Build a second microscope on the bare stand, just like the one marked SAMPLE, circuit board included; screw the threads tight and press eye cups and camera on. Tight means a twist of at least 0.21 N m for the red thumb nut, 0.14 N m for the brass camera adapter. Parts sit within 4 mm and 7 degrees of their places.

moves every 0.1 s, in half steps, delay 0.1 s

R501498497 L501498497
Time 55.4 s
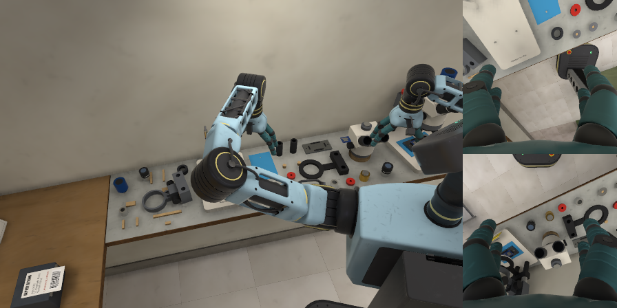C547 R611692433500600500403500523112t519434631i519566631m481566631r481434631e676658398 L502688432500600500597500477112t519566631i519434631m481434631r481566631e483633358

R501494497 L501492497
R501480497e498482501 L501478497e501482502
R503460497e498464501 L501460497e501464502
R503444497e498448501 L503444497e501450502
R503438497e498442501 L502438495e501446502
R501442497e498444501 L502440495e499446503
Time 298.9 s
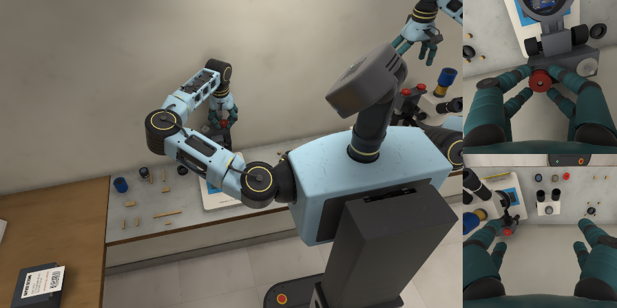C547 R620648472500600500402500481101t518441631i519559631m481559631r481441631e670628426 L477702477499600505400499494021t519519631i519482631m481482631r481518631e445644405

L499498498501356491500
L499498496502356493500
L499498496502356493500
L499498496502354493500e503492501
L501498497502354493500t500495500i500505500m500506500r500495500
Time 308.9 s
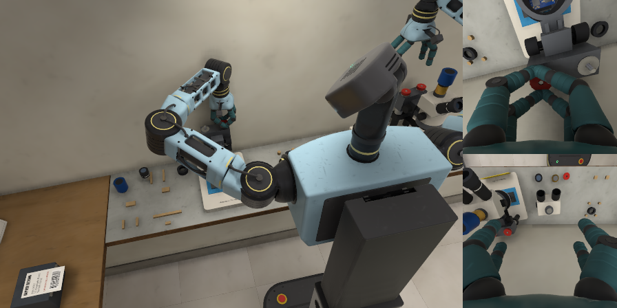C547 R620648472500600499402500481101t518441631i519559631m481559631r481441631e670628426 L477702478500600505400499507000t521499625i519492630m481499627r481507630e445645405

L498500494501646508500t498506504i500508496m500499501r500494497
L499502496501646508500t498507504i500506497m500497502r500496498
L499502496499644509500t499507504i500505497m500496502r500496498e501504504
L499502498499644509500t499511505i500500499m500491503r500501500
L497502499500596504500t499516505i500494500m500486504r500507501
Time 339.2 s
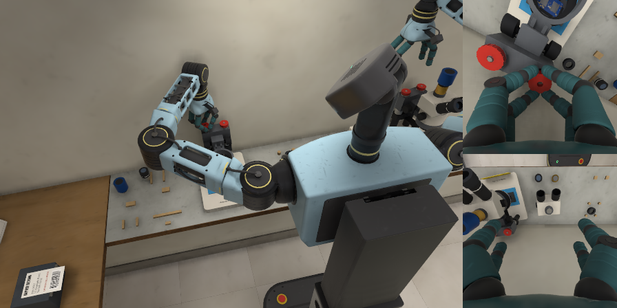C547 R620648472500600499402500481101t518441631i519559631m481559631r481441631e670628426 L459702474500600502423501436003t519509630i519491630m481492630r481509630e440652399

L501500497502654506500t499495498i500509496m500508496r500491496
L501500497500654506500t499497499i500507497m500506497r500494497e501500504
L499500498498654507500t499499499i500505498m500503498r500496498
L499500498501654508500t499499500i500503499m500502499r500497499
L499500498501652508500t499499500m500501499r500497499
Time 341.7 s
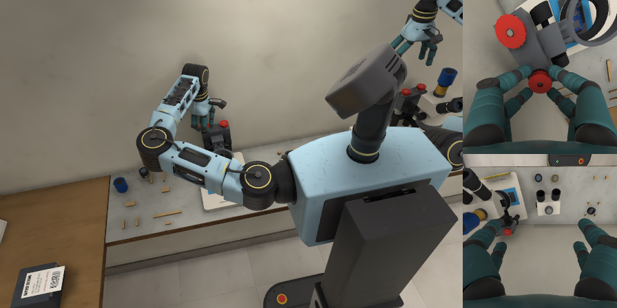C547 R620648472500600500402500481101t518441631i519559631m481559631r481441631e670628426 L459702474499600504482504402019t519517631i519482631m481483631r481517631e440652398

L500500496501446497500t500499500
L501500497501532502500t500490496i500514494m500514494r500485494
L501500497500602504500t500479490i500530483m500530483r500470483
L501498497498632507500t500478488i500532480m500531480r500468480e502500506
L501496497498642507500
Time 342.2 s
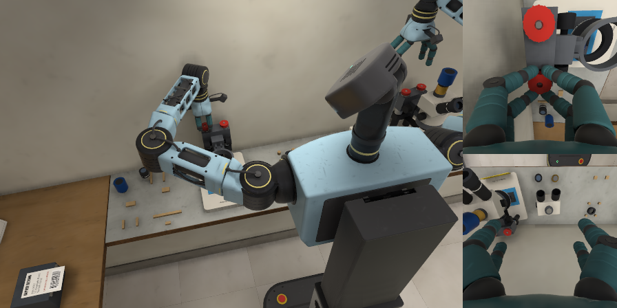C547 R620648472500600500402500481101t518441631i519559631m481559631r481441631e670628426 L459702474499600505508505400000t519507629i519492629m481493629r481507629e440653397

L501496497500644506500t499485492i500526483m500524484r500474483
L500496496500644506500t498489494i500523486m500520487r500477486e501500504
L500496496500644506500t498491496i500519490m500517491r500481489
L500496496498644507500t498494497i500516492m500513493r500484491
L500496496499644509500t498495498i500514494m500511494r500486493e502498506
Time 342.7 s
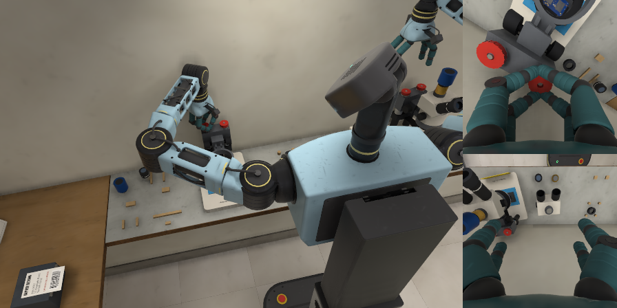C547 R620648472500600499402500481101t518441631i519559631m481559631r481441631e670628426 L459702474500600505421503439000t520504627i519493629m481496628r481506629e440653397

L501496497501644508500t498497499i500511495m500509496r500489495
L499498498500644506500t498498500i500509497m500506497r500491496
L499498498500644506500t498500500i500506498m500504498r500494497
L499498498500644506500t499501500i500504499m500502499r500496498e503496503
L499498498501644508500t499501501i500503499m500501500r500497499
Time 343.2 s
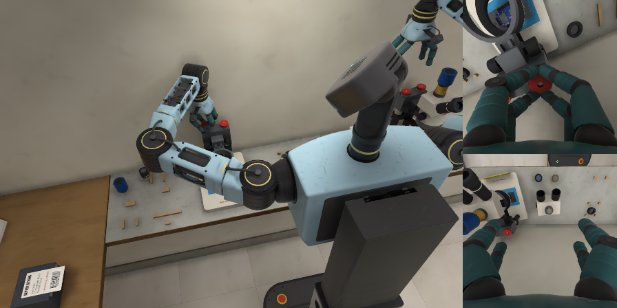C547 R620648472500600500402500481101t518441631i519559631m481559631r481441631e670628426 L459702474500600504406499535000t520506629i519492630m481494629r481508630e440653398

L499498498500644506500t499501501i500502500m500501500r500498499
L499498498500644506500t499503501i500499500m500498500r500500499
L499500498500628506500t499508501i500494501m500493501r500506500
L499500498501554502500t499511502i500491501m500489502r500509501
L499500498502468499500t499509501i500491501m500489502r500509501e500496500
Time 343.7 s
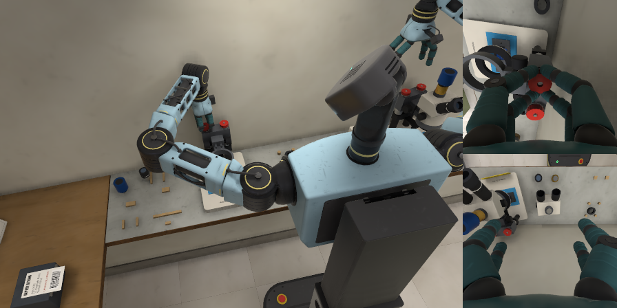C547 R620648472500600499402500481101t518441631i519559631m481559631r481441631e669629426 L459702474500600504478496598004t520509630i519490630m481492630r481510630e440653398

L499500496502398495500t499506500i500493500m500490501
L500498496502368495500t499502500i500497500
L501498497502358493500m500499500r500501500
L502498499500358494500i500501500e502498506
L502500499500356494500
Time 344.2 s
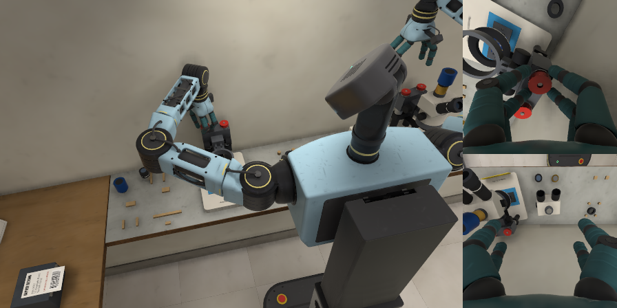C547 R620648472500600500402500481101t518441631i519559631m481559631r481441631e670628426 L459702474499600505433496574022t518519631i519481631m481480631r481518631e440653397

L501500497500356494500
L501500497502356493500e501498504
L499498498502356493500
L499498498502356493500
L499498498502356493500e503492501
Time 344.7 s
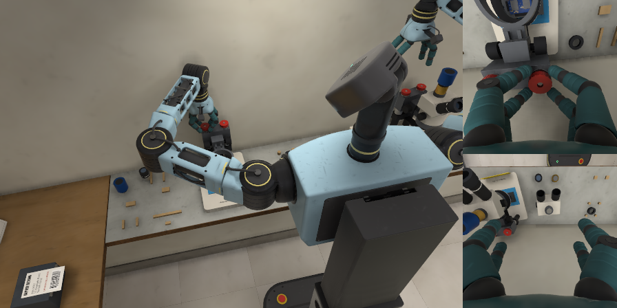C547 R620648472500600500402500481101t518441631i519559631m481559631r481441631e670628426 L459702474499600505402500482021t518518631i519482631m481482631r481518631e440653398

L501500497502358493500
L501498497502358493500
L500498496502356493500
L500498496502356493500t500495500i500505500m500505500r500495500
L499500498502356493500e501496504
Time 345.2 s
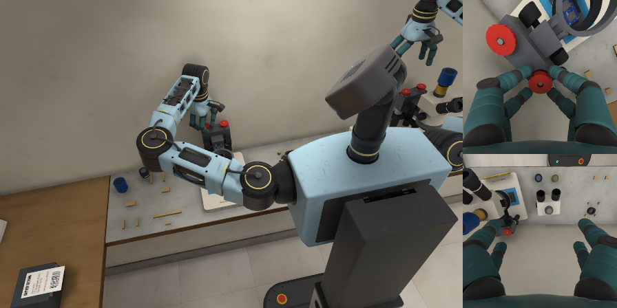C547 R620648472500600499402500481101t518441631i519559631m481559631r481441631e669628426 L459702474499600505453504412021t518518631i519482631m481482631r481518631e440652397

L499498498500364494500t500495500m500506500r500495500
L499498498500402496500m500503500
L501498497501444497500t500487494i500518491m500519491r500481491
Lt500476487i500534479m500534478r500466479
Li500533479r500468479
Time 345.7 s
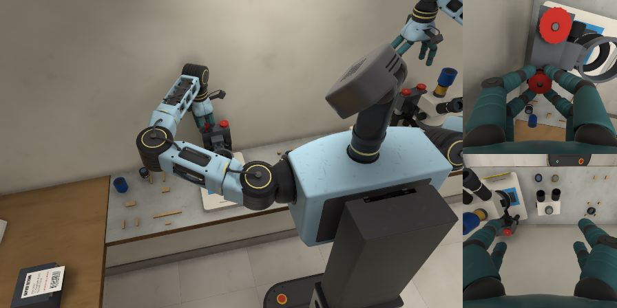C547 R620648472500600500402500481101t518441631i519559631m481559631r481441631e670628426 L459702474499600504542504409007t518511631i519488630m481490630r481511630e440652398

L501496497t500485493i500523487m500522487r500478487
Lt499487494i500520489m500518489r500482489
Lt499489495i500518490m500516491r500484491
Lt499490495i500517491m500515492r500486492
L505494496t499492497i500514493m500512494r500488494
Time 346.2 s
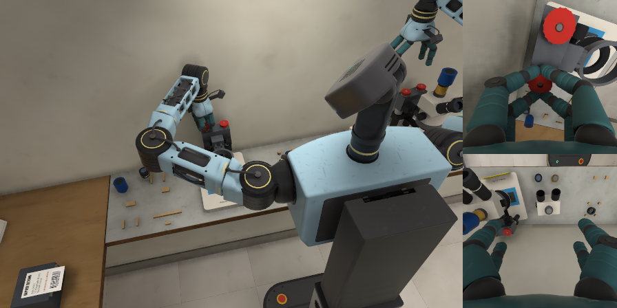C547 R620648472500600499402500481101t518441631i519559631m481559631r481441631e670628426 L459703474499600505544505411000t520507629i519493629m481495628r481505628e440652397

L505492496t499493497i500513494m500511495r500489495
hold
Lt499492497
hold
Lt499493497i500512494m500510494r500490495
Lt499495498i500510496m500508496r500492497
L505494496500514500500t499498499i500505498m500503498r500497499
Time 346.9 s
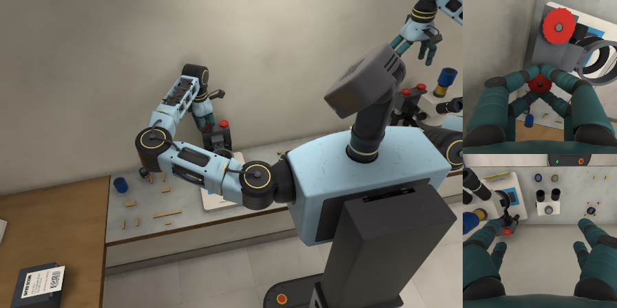C547 R620648472500600499402500481101t518441631i519559631m481559631r481441631e670628426 L459702474499600505544505410000t520507630i519492630m481494629r481506629e440652397

L505492496499554503500t499499500i500504499m500502500r500499500
L506492498500596504500t499500500i500503499m500501500r500499500
L506492498498628507500t499501500i500503499m500500501r500501500e504494505
L506492498501640508500t499501500i500502499m500499500
L505492496499644509500i500502500
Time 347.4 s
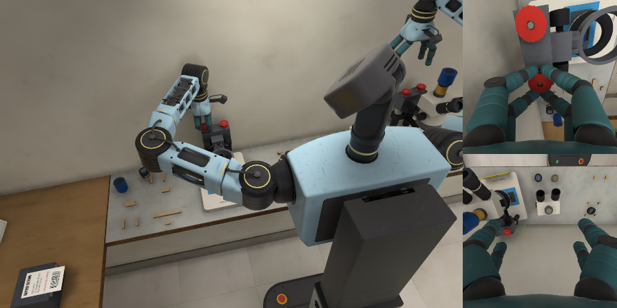C547 R620648472500600499402500481101t518441631i519559631m481559631r481441631e670628426 L459702474500600505505505400002t520508630i519490631m481493630r481508630e440652397

L505494496498646507500i500501500
L505494496498646507500m500499500
L505496496498646507500t499501500r500499500e502498506
L505494496498646507500m500499500
L505496496499646509500t499500500
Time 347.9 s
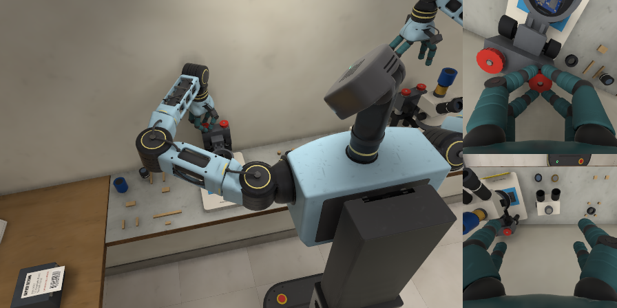C547 R620648472500600499402500481101t518441631i519559631m481559631r481441631e670628426 L459702474500600505413502451004t519509630i519490631m481492630r481510631e440653397

L503496497499646509500t499499500i500503499m500501499r500497499
L503496497500644506500t499498499i500504498m500502499r500495498
L503496497498644507500r500496498e502502506
L501496497498644507500t499499500i500502499m500501500r500497499
L501496497498644507500t499498500r500496499
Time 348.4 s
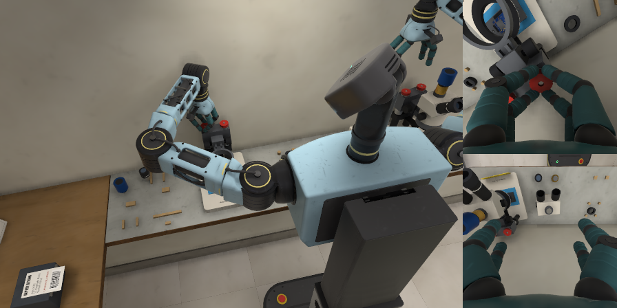C547 R620648472500600500402500481101t518441631i519559631m481559631r481441631e670628426 L460702474499600505412497548003t519510630i519491630m481492630r481510631e440653398

L501496497500644506500i500503499m500502499r500496498e501498504
L503496497500644506500t499501500i500500499m500498500r500500499
L504496499500618506500t499506500i500495500m500493501r500505500
L504496499501538502500t499508500i500492500m500490501r500508500
L504496499502452499500t499508500i500492501m500490501r500508500e502498506
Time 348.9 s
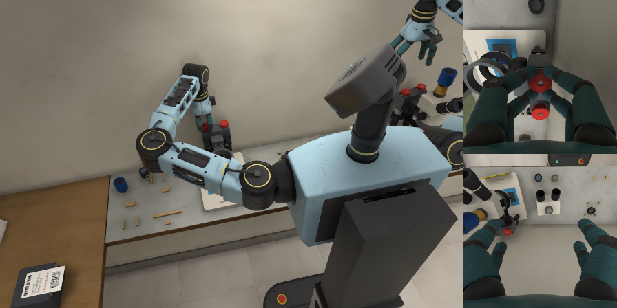C547 R620648472500600500402500481101t518441631i519559631m481559631r481441631e670628426 L460702474499600505487495599009t519513631i519488631m481489631r481512631e440653397

L503498497500390496500t500506500i500493500r500505500
L501498497502364495500i500497500m500498500r500502500
L499500498502358493500t501500500i500499500e501498504
L499500498502356493500t500499500i500501500
L499500498502356493500t500498500
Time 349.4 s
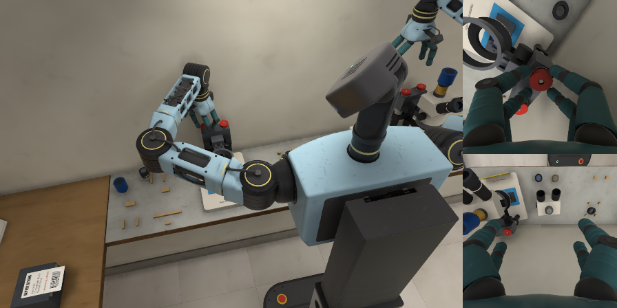C547 R620648472500600500402500481101t518441631i519559631m481559631r481441631e670628426 L460701474499600505423496564023t519519631i519481631m481481631r481518631e440653398

L501500497502356493500e502492499
L501498497502356493500
L501498497502356493500
L501498497501356491500
L499498498501356491500
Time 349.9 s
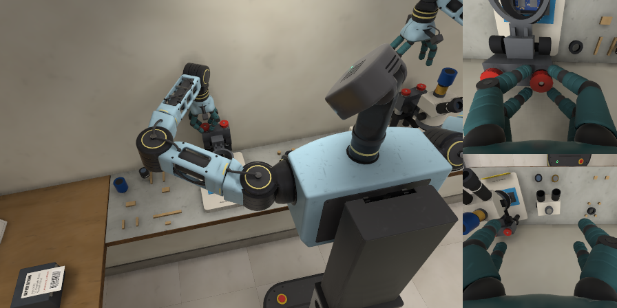C547 R620648472500600499402500481101t518441631i519559631m481559631r481441631e670628426 L460702474499600505405500469020t519518631i519482631m481481631r481518631e440652397

L499498498502356493500
L499498498502356493500e501496504
L501500497502358493500
L501500497502358493500t500495500i500504500m500505500r500495500
L500500496502356493500e501498504
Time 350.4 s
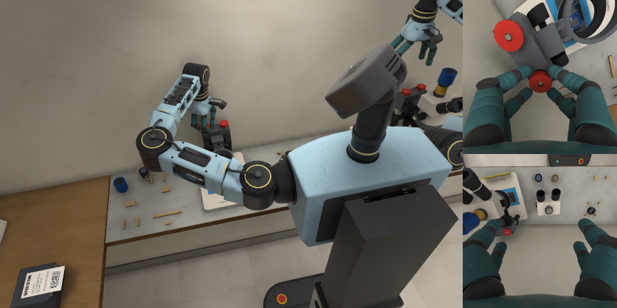C547 R620648472500600500402500481101t518441631i519559631m481559631r481441631e670628426 L460701474499600505466504406020t519518631i519482631m481481631r481518631e440652398

L500498496502382493500t500495500i500504500m500505500r500495500
L501498497501462497500t500496500i500504500m500501500r500498500
L501498497501548502500t500499500i500501500m500503499r500498500
L504498499500610506500t500492496i500514494m500516493r500486494e502500506
L504500499498636507500t500484491i500526486m500528485r500472485
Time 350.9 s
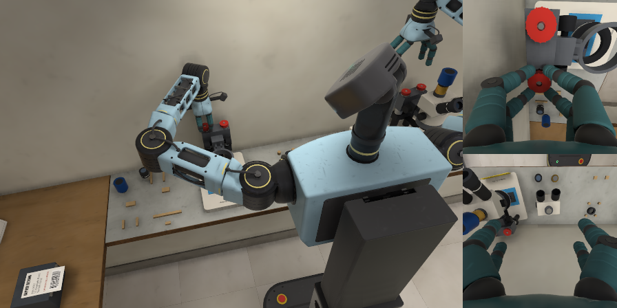C547 R620648472500600500402500481101t518441631i519559631m481559631r481441631e670628426 L460702474499600505514505401008t519511631i519487631m481486631r481513631e440652397

L504498499498644507500t500480489i500530482m500532481r500469481
L505496496498646507500i500526484m500528483e502500506
L505496496498646507500t499487494i500523486m500524485r500474484
L504496494498646507500t498490495i500521488m500521487r500476486
L504496494498646507500t498492497i500518490m500518490r500479489e502500506
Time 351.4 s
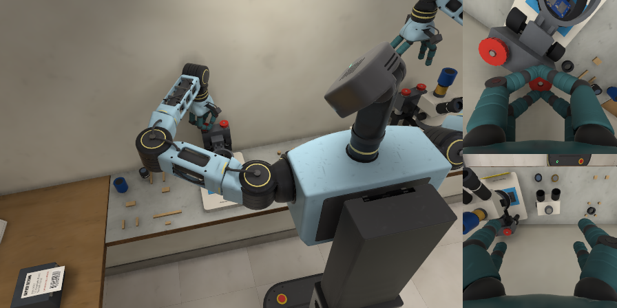C547 R620648472500600499402500481101t518441631i519559631m481559631r481441631e670628426 L459702474499600505425502434000t520502627i519494628m481495628r481507629e440652397

L503496497500644506500t498494497i500515492m500515492r500482490
L503496497500644506500t498496498i500512494m500512494r500485492
L503496497500644506500t498498500i500508497m500508496r500488495e503496501
L503496497501646508500t498500501i500505499m500505498r500491497
L503498497501646508500t498501501i500503499m500503499r500493498
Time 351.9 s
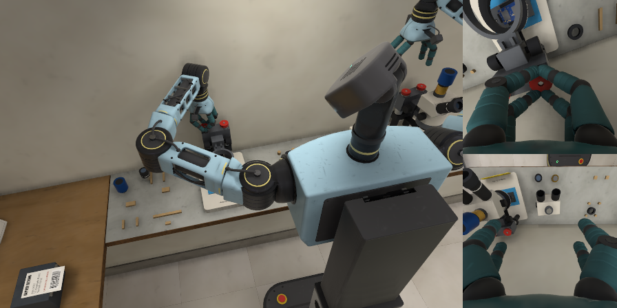C547 R620648472500600499402500481101t518441631i519559631m481559631r481441631e670628426 L460702474500600504404498529000t520504628i519494629m481495629r481509630e440653398

L501498497501646508500t499501501i500502500m500502500r500494498
L502498499498644507500t499501500m500502499r500495497
L502500499498644507500t499505501i500498501m500498500r500499499e501498504
L504500499500618506500t499510502i500493501m500492501r500505500
L504498499501538502500t499512502i500490501m500489501r500508500
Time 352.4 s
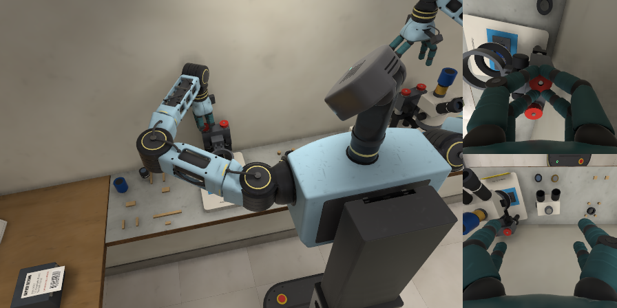C547 R620647472500600500402500481101t518441631i519559631m481559631r481441631e669629426 L459702474499600504474496596000t520507629i519492630m481493630r481510631e440653398

L504500499501452497500t499510501i500490501m500488501r500508500
L504498499502390495500t499507501i500492501m500490501
L501498497502364495500t499503500m500497500e501498504
L499498496502358493500t499500500i500499500
L499500496502356493500t500498500i500501500m500501500
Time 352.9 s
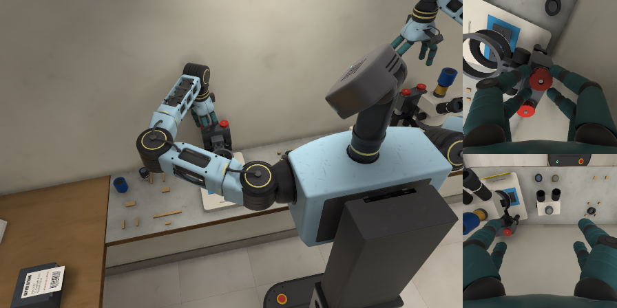C547 R620648472500600499402500481101t518441631i519559631m481559631r481441631e670628426 L460702474499600505438495578023t519520631i519481631m481481631r481518631e440653398

L499500498502356493500e502498506
L501500497502356493500
L502498499502356493500
L501498497502356493500e503492501
L501498497501356491500
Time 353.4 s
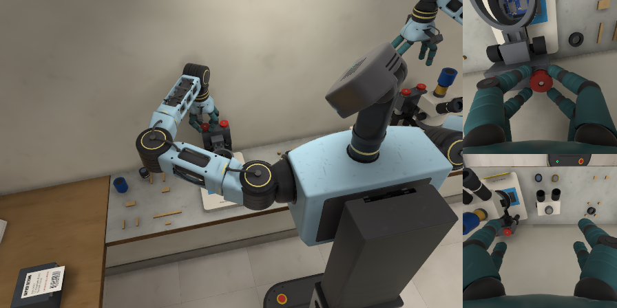C547 R620648472500600500402500481101t518441631i519559631m481559631r481441631e670628426 L460702474499600505401499489020t519518631i519482631m481482631r481518631e440653397

L499498498501356491500
L499498498502356493500
L499500498502358493500
L501500497502358493500
L501498497502356493500t500495500i500505500m500504500r500496500e501496502
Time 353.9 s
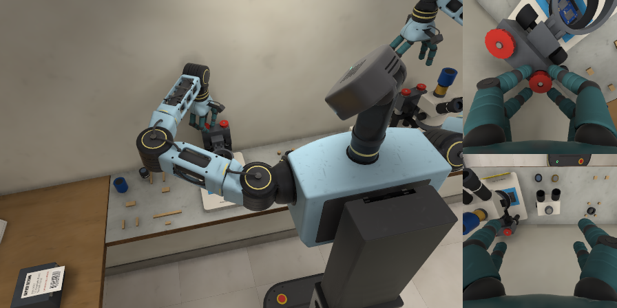C547 R620648472500600500402500481101t518441631i519559631m481559631r481441631e669629426 L460702474499600505448504415020t519518631i519482631m481482631r481518631e440652398

L501498497502356493500
L501498497502370493500t500494500i500505500m500504500r500496500
L501500497500410496500i500504500m500502500r500496500
L501498497501452497500t500498499i500503499m500503499r500499500
L501498497t500492496i500514494m500514494r500487495
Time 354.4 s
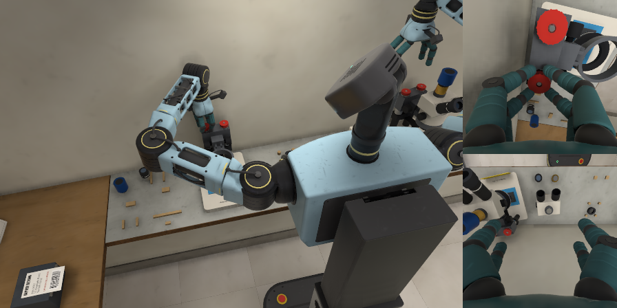C547 R620648472500600500402500481101t518441631i519559631m481559631r481441631e670628426 L460702474499600505540505409008t519511631i519488631m481485631r481514631e440652398

Lt500484491i500524486m500526486r500476487
Lt500481488i500530480m500532480r500469480
L501498497500502500500t500483490i500525483r500469480
L501496497501534502500m500529482
L499498496501576504500t499491496i500514492m500521488r500478488e500496500
